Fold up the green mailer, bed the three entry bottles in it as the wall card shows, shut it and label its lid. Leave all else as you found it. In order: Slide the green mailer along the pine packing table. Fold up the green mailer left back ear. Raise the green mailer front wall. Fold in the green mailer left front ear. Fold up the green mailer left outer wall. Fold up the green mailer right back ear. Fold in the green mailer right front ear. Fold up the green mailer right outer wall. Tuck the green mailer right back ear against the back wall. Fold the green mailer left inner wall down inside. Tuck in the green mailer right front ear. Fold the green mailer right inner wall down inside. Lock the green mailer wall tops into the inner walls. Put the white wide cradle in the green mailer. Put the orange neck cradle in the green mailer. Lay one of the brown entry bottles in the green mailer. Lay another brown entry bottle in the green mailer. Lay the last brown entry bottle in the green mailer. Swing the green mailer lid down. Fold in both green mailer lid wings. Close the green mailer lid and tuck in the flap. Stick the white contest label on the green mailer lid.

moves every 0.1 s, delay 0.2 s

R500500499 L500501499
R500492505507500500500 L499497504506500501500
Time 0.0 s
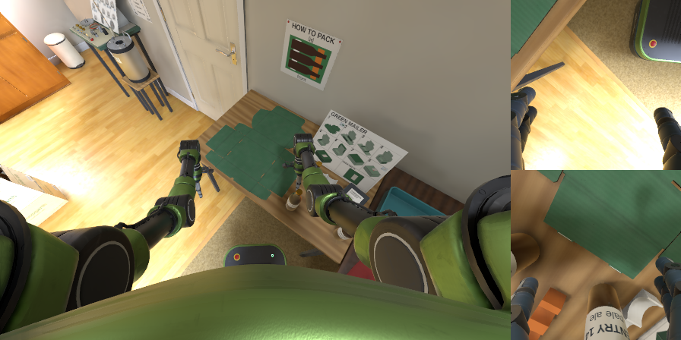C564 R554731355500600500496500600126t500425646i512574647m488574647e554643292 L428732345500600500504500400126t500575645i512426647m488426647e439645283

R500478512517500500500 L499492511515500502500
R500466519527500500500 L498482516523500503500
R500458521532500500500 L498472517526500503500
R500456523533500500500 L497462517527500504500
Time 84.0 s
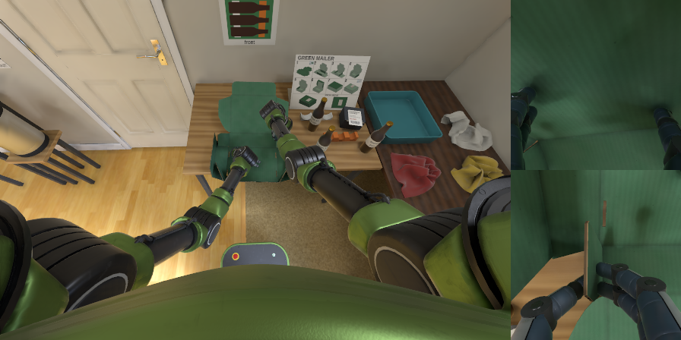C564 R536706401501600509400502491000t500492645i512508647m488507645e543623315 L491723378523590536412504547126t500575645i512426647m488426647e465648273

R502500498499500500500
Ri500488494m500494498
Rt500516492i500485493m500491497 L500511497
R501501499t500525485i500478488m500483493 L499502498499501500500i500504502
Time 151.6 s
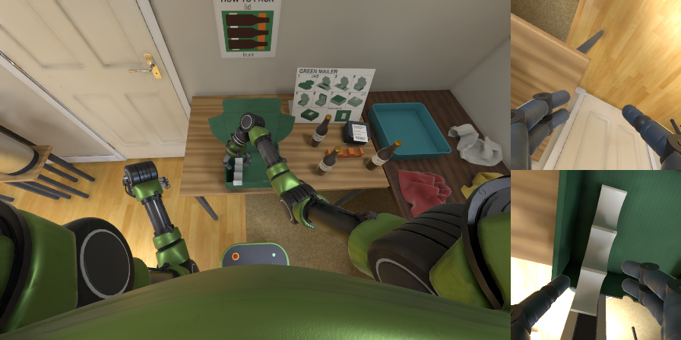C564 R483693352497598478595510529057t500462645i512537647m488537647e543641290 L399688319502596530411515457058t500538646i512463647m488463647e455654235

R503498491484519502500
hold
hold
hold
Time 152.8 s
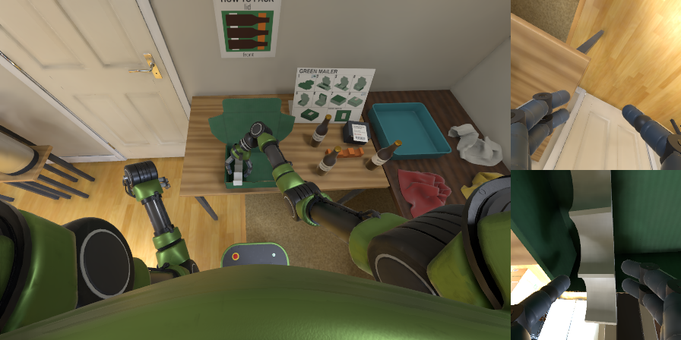C564 R483706347484589457599516497057t500462645i512537647m488537647e544641292 L399688319502596529411515457058t500538646i512463647m488463647e455654235

hold
R501500499500501501500
hold
hold
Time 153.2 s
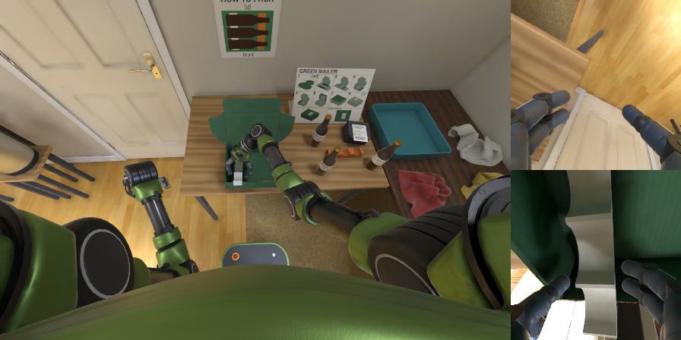C564 R482707347484589458599516496057t500462645i512537647m488537647e544641292 L399688319502596530411515457058t500538646i512463647m488463647e455654235

R502501499500500500500
Rt500508500i500492500m500492500
Rt500512500i500488500m500488500
Rt500512500i500488500m500488500
R501500499t500503499i500497499m500497499
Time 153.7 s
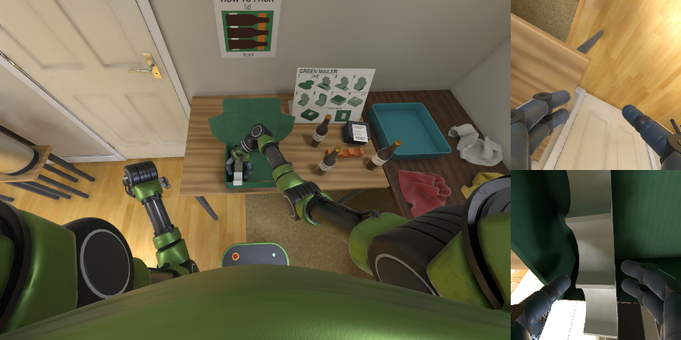C564 R483707347484589458599516496045t500468645i512531647m488531647e544641292 L399688319502596529411515457058t500538646i512463647m488463647e455654235

Rt500507498i500494498m500494498
Rt500514496i500490497m500490497
Rt500516495i500488497m500488497
Ri500487497m500487497
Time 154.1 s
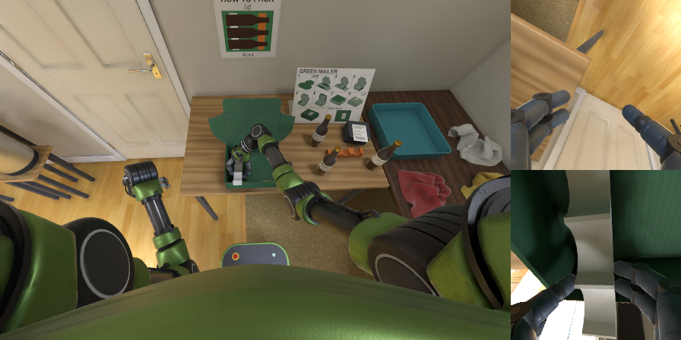C564 R482707347484589458599516496036t500473645i512527646m488527646e544641292 L399688319502596529411515457058t500538646i512463647m488463647e455654235

hold
Rt500514496
hold
hold
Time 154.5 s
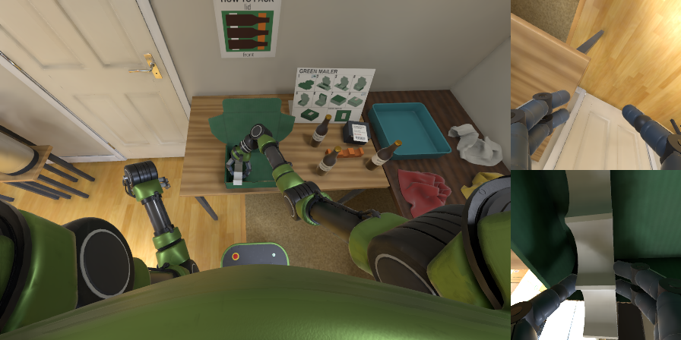C564 R482707347484589458599516496035t500474644i512527646m488527646e544641292 L399688319502596529411515457058t500538646i512463647m488463647e455654235

R502497505500499500500
R502494511501498500500
R502494519
R503498522503499500500
R503505518507500500500
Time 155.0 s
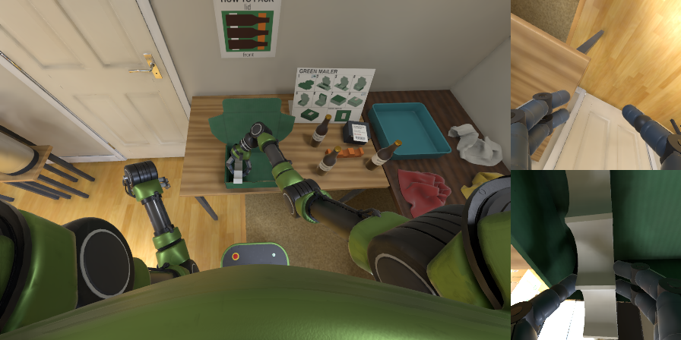C564 R483706351484589458599516498035t500474644i512527646m488527646e543639295 L399688319502596530411515457058t500538646i512463647m488463647e455654235

R503511509512500500500
R502516501516500501500
R501519497518500501500
R501521495519500501500
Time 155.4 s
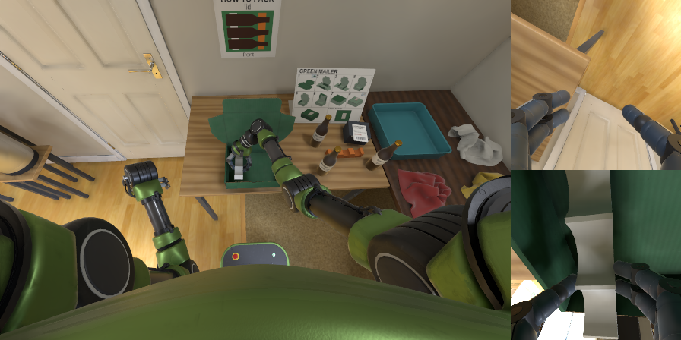C564 R483708355484593468599516499035t500474644i512527646m488527646e544639295 L399688319502596529411515457058t500538646i512463647m488463647e455654235

R501522495519500501500
R502521495518500501500
R502520496516500501500
R502518496514500501500
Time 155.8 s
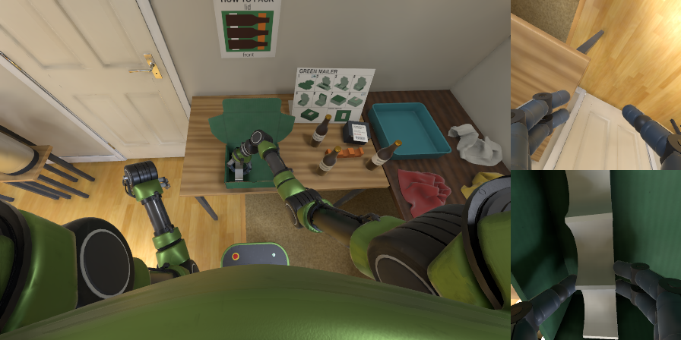C564 R483715355483598488598517503035t500474644i512527646m488527646e546645284 L399688319502596530411515457058t500538646i512463647m488463647e455654235

R502515497511500501500
R501510497
hold
R501502499501500500500
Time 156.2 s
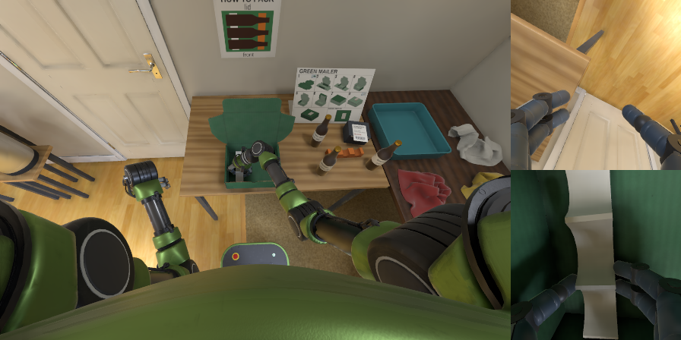C564 R483721354482598502598517505035t500474644i512527646m488527646e548648278 L399688319502596530411515457058t500538646i512463647m488463647e455654235

hold
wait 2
Rt500507498i500493498m500493498
Rt500499500i500499500m500499500
Rt500499500i500502500m500502500
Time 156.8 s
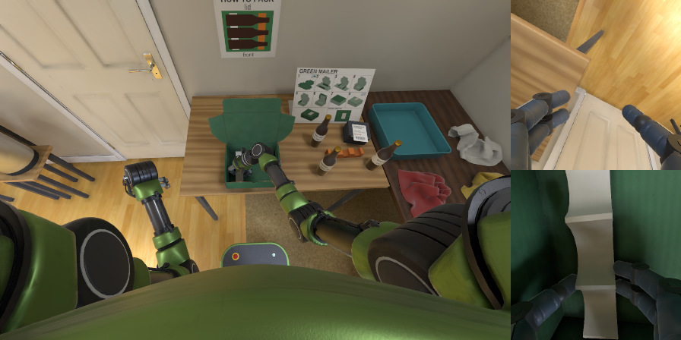C564 R483721354483598502598517506035t500474644i512527646m488527646e549648277 L399688319502596530411515457058t500538646i512463647m488463647e455654235

Rt500498500i500503500m500503500
Rt500497500i500504500m500504500
Rt500496500i500504500m500504500
hold
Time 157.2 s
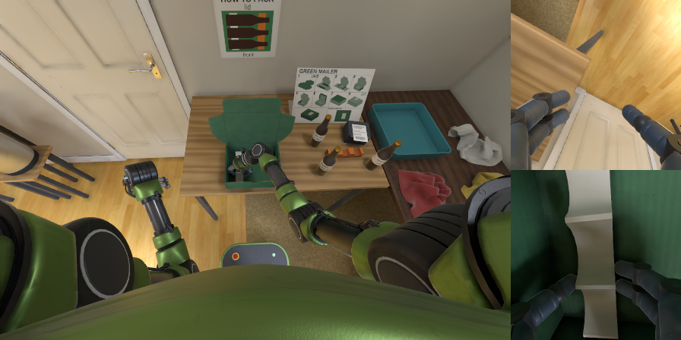C564 R483721354483598502598517506041t500471644i512530647m488530646e549648278 L399688319502596529411515457058t500538646i512463647m488463647e455654235

Rt500497501
hold
Rt500498501
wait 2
R501487499t500496500i500504500m500504500
R502473499
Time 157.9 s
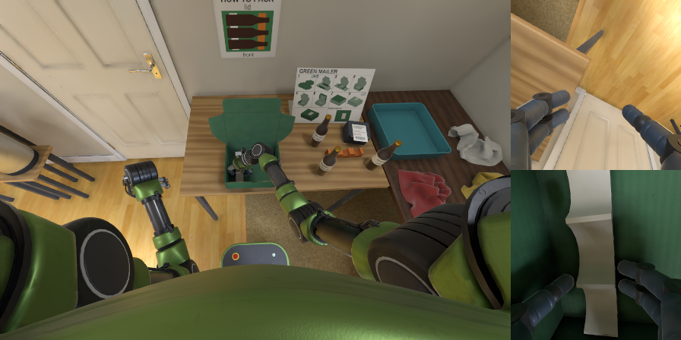C564 R483721354483598502598517506049t500466646i512533647m488533646e549648278 L399688319502596529411515457058t500538646i512463647m488463647e455654235

R504458499i500504500m500504500
R507453498t500498500
R510450498
R514451499
